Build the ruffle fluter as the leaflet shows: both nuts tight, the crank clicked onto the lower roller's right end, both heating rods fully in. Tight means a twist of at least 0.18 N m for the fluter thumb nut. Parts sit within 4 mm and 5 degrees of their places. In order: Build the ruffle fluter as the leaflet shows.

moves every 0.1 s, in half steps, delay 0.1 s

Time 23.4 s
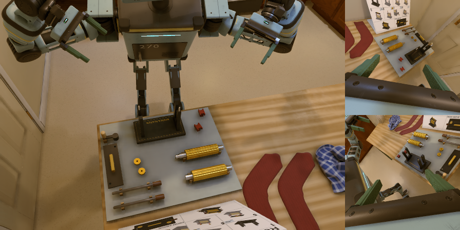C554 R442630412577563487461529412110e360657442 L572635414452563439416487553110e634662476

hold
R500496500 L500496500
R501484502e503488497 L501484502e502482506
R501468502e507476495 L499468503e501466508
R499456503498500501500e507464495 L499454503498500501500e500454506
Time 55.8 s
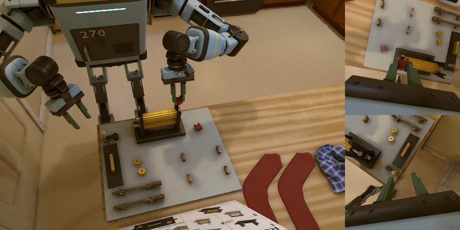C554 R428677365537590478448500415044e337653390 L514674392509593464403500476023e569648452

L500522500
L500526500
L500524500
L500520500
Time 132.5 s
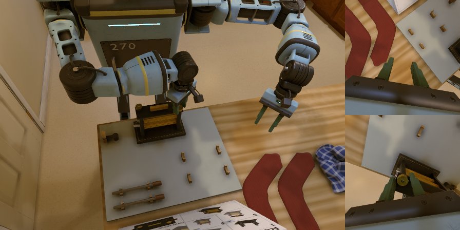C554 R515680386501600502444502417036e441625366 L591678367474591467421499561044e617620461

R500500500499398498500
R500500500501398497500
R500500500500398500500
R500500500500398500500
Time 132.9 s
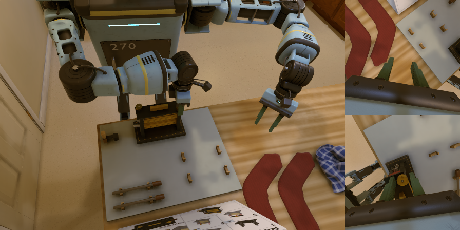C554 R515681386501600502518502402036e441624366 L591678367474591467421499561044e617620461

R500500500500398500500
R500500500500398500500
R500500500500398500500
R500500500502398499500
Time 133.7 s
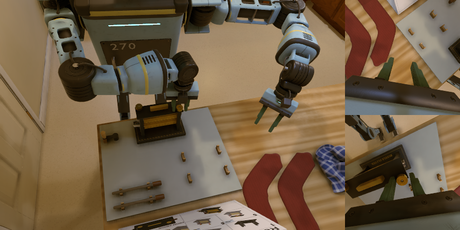C554 R516680386501600502599499515036e441623366 L591678367474591467421499561044e617620461

R500500500500398500500
R500500500500398500500
R500500500500398500500
R500500500500396500500
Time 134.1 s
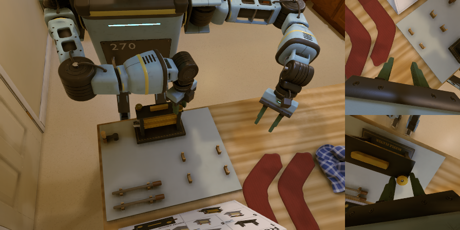C554 R515681386501600502560498580036e441622366 L591678367474591467421499561044e617620461

R500500500500398500500
R500500500500422500500
R500500500500462500500
hold
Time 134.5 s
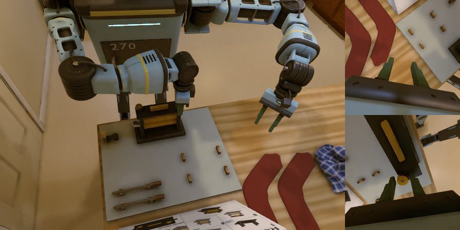C554 R515681386500600502494498600036e441622366 L591678367474591467421499561044e617620461

hold
R500500500500500500465
hold
hold
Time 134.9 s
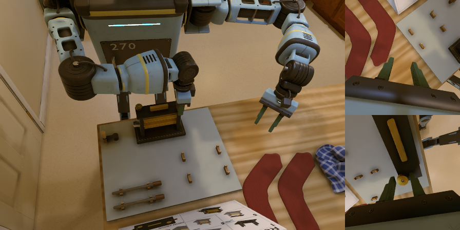C554 R515681386500600502489498599033e441622366 L591678367474591467421499561044e617620461

hold
R500500500500508500500
R500500500500544500500
R500500500500582500500
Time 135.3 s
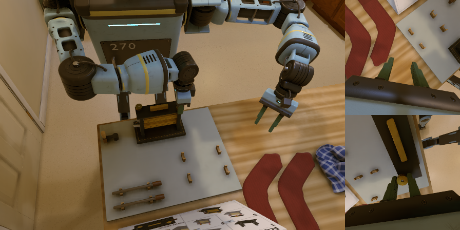C554 R515681387500600502491498600025e441622366 L591678367474591467421499561044e617620461

R500500500500598500500
R500500500500602500500
R500500500500602500500
R500500500500602500500
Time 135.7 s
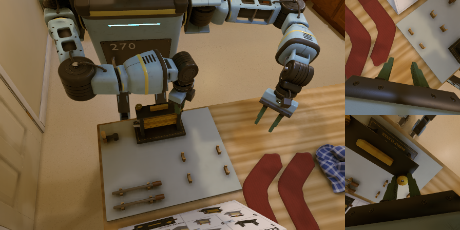C554 R515681386501600502556498583024e441622366 L591678367474591467421499561044e617620461

R500500500501602502500
R500500500501602502500
R500500500501604502500
R500500500499604503500
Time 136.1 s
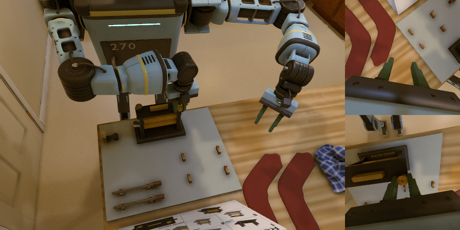C554 R515681386501600502598498521024e441623366 L591678367474591467421499561044e617620461

R500500500499602503500
R503500501501602502500
R503500501500602500500
R503500501500602500500
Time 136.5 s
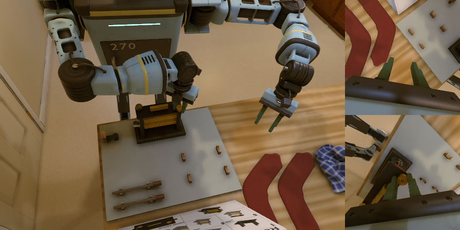C554 R515681386501600502584500446024e441623366 L591678367474591467421499561044e617620461

R503500501501602502500
R502500499501602502500
R502500499500604500500
R502500499500604500500
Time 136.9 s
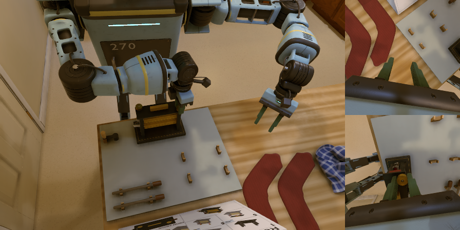C554 R515681386500600502523502403024e441624366 L591678367474591467421499561044e617620461

R502500499500602500500
R502498499500602500500
R502498499500602500500
R502498499500604500500
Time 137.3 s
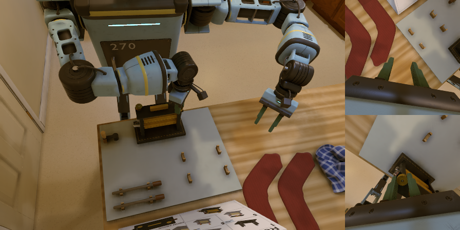C554 R515681387501600502449502414024e441625366 L591678367474591467421499561044e617620461

R502498499500604500500
R502498499501602502500
R502498499501602502500
R502498499501604502500
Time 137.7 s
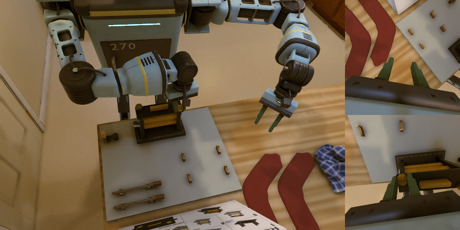C554 R515681387501600502403502474024e441626366 L591678367474591467421499561044e617620461

R502498499501602502500
R502498499501602502500
R502498499501602502500
R502498499501596502500
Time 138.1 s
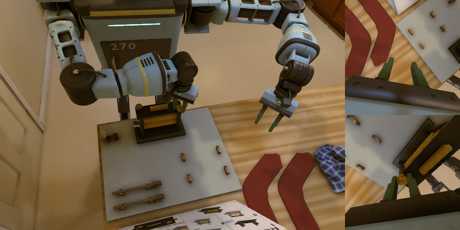C554 R515681387501600502413500549024e441628366 L591678367474591467421499561044e617620461

R502498499501560502500
hold
R502498499500504500500
hold
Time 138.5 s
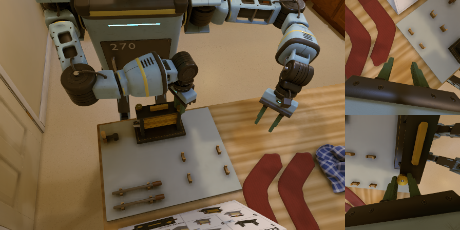C554 R515681386501600502444499583024e441629366 L591678367474591467421499561044e617620461

hold
R502498499500498500511
hold
hold
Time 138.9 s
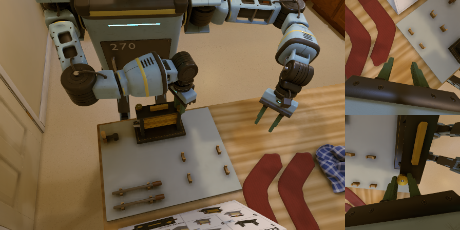C554 R515681386501600502444499583025e441629367 L591678367474591467421499561044e617620461

hold
R498500501500492500500
R498500501500458500500
R500500500500420500500
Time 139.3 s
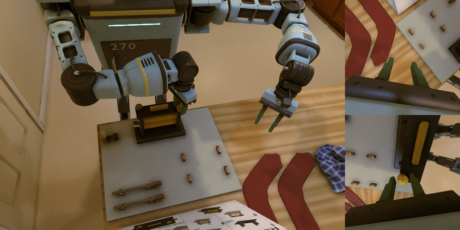C554 R515681386501600502442499582035e441629367 L591678367474591467421499561044e617620461

R502500499500400500500
R500500500500398500500
R500500500500398500500
R500500500500396500500
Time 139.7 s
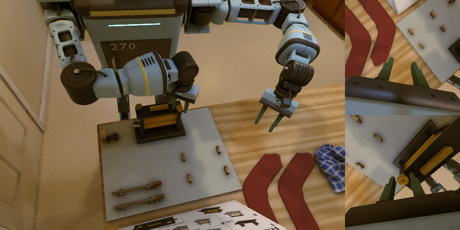C554 R516681386501600502404500528035e441627366 L591678367474591467421499561044e617620461

R500500500499396498500
R500500500501398497500
R500500500500398500500
R499500498500398500500
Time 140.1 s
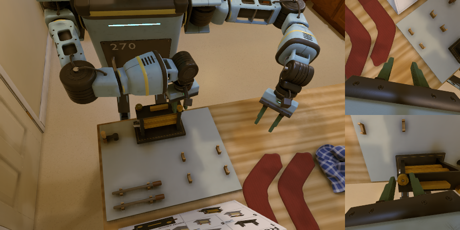C554 R516681387501600502412502452035e441626366 L591678367474591467421499561044e617620461

R500500500500398500500
R500500500500398500500
R500500500502398499500
R500500500501398497500
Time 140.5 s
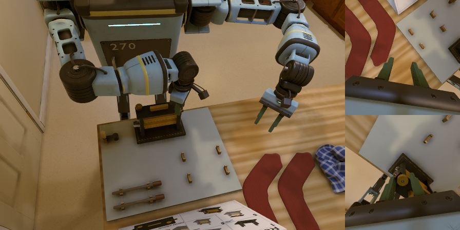C554 R516681386500600502470502404035e441624366 L591678367474591467421499561044e617620461

R500500500499398498500
R500500500500398500500
R500500500500396500500
R500500500499398498500
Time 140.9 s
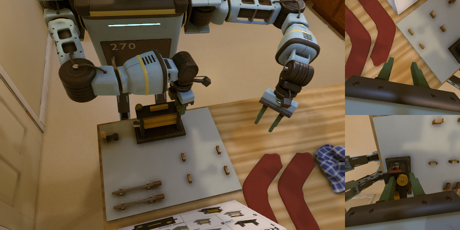C554 R516681386501600502545502411035e441623366 L591678367474591467421499561044e617620461

R500500500500398500500
R500502500500398500500
R500500500502398499500
R498500501500398500500
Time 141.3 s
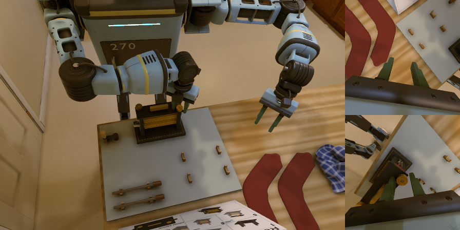C554 R516681386501600502595500468035e441623366 L591678367474591467421499561044e617620461

R500500500500398500500
R500500500500398500500
R500500500502398499500
R500500500502398499500
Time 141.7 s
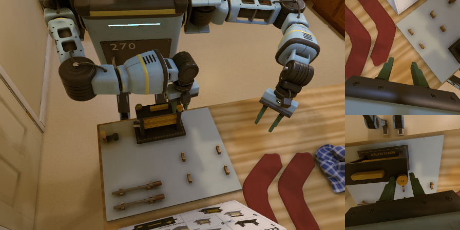C554 R515681386500600502590499543035e441622366 L591678367474591467421499561044e617620461

R500500500499396498500
R500500500499396498500
R500500500500398500500
R500500500500406500500
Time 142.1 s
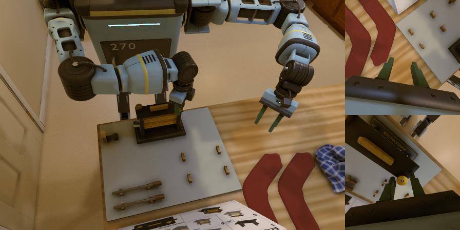C554 R515681387501600502534498594035e441622366 L591678367474591467421499561044e617620461

R500500500500440500500
hold
hold
R500500500500500500500
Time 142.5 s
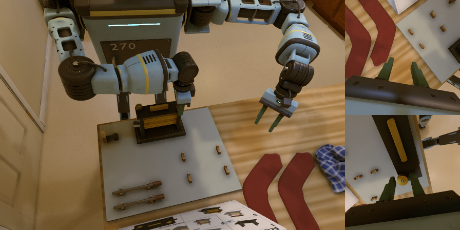C554 R515681386500600502489498599035e441621366 L591678367474591467421499561044e617620461

R500500500500500500465
hold
hold
hold
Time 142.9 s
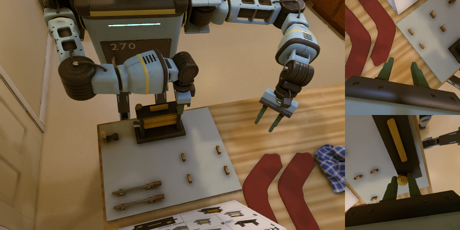C554 R515681387500600502489498599025e441621366 L591678367474591467421499561044e617620461

R500500500500524500500
R500500500500564500500
R500500500500592500500
R500500500500602500500
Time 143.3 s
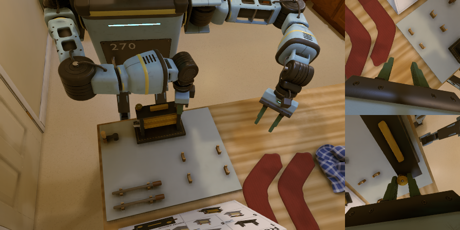C554 R515681386501600502511498599024e441622366 L591678367474591467421499561044e617620461

R500500500500602500500
R500500500501602502500
R500500500501602502500
R500500500501602502500
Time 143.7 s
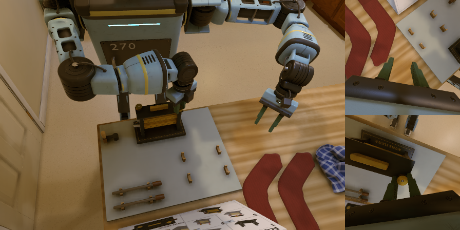C554 R515681386501600502577498564024e441622366 L591678367474591467421499561044e617620461

R500500500499602503500
R500500500499604503500
R500500500501604502500
R500500500501602502500
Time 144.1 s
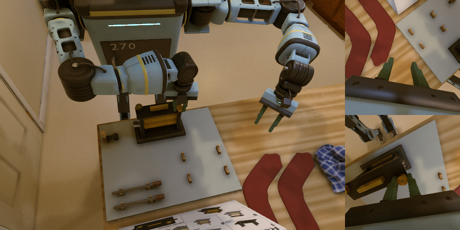C554 R515681386501600502600499492024e441623366 L591678367474591467421499561044e617620461

R502500499501602502500
R502500499501602502500
R502500499501602502500
R502500499501602502500
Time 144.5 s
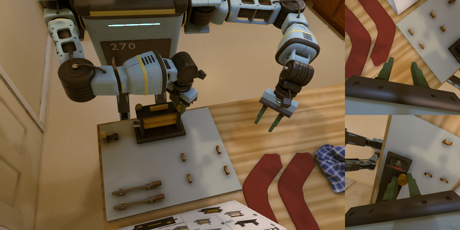C554 R515681386501600502566501425024e441623366 L591678367474591467421499561044e617620461

R502500499501604502500
R502500499501604502500
R502500499500602500500
R502500499500602500500
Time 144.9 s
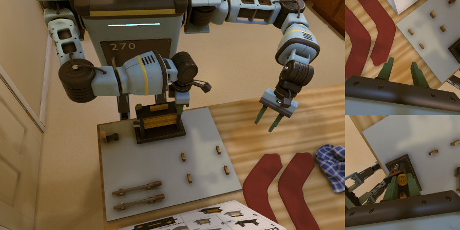C554 R515681386501600502494502400024e441624366 L591678367474591467421499561044e617620461

R502500499500604500500
R502500499500604500500
R502500499501602502500
R502498499501602502500
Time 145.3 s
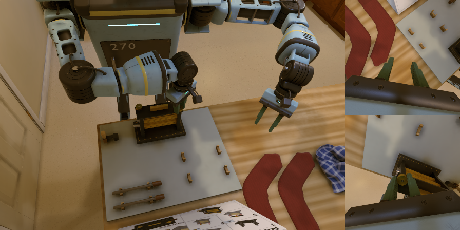C554 R515681386501600502426502433024e441625366 L591678367474591467421499561044e617620461

R502498499500602500500
R502498499500602500500
R502498499501602502500e501514504
R502498499501604502500
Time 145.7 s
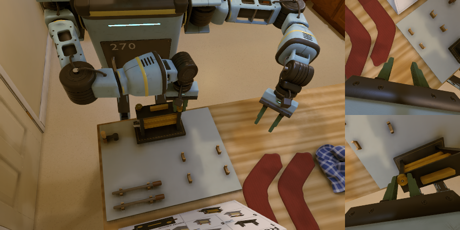C554 R515681387501600502400501503024e441627366 L591678367474591467421499561044e617620461

R502498499501604502500
R502498499501602502500
R502498499501578502500
R502498499501538502500
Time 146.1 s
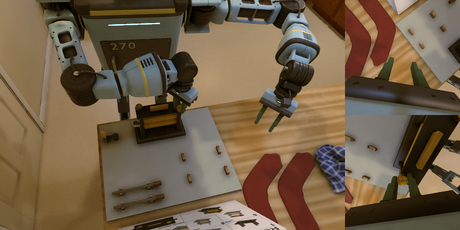C554 R515681386501600502431499572024e441629367 L591678367474591467421499561044e617620461

hold
hold
R502498499500500500511
hold
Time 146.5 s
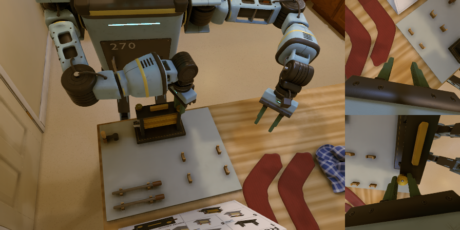C554 R515681386501600502444499583024e441630367 L591678367474591467421499561044e617620461

hold
hold
R498500501500492500500
R498500501500456500500
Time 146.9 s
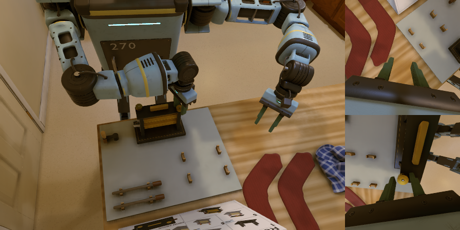C554 R516681386501600502444499583035e441630367 L591678367474591467421499561044e617620461

R500502500500416500500
R500502500500400500500
R500500500500396500500
R500498500500396500500
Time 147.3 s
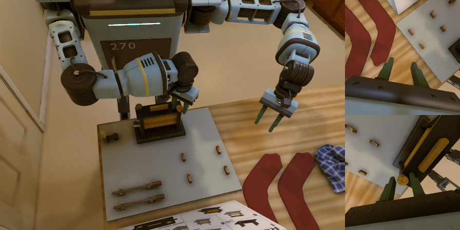C554 R515681386501600502410500544035e441628367 L591678367474591467421499561044e617620461

R500500500500396500500
R500500500499396498500
R500500500501396497500
R500500500502396499500
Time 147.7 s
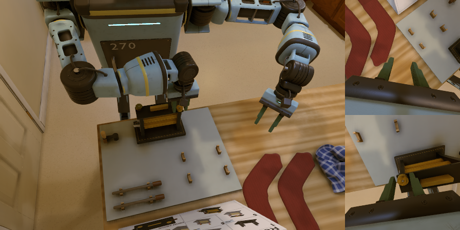C554 R515681386501600501406501467035e441626366 L591678367474591467421499561044e617620461

R500500500500396500500
R500500500499396498500
R500500500499396498500
R499500498500396500500
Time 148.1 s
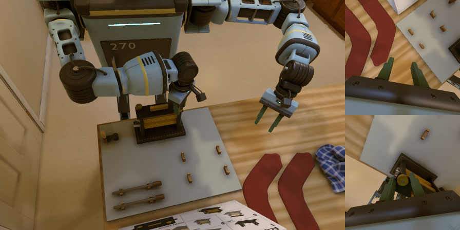C554 R516681387501600502457502410035e441625366 L591678367474591467421499561044e617620461

R500500500500396500500
R500500500500396500500
R500500500500396500500
R500500500500396500500
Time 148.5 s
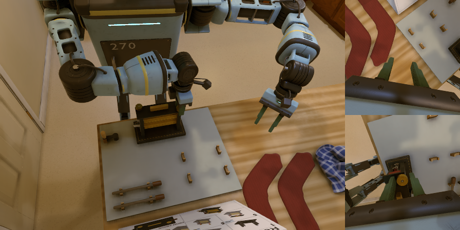C554 R515681386501600502533502406035e441624366 L591678367474591467421499561044e617620461

R500500500501396497500
R500500500501396497500
R500500500500404500500
R500500500500440500500
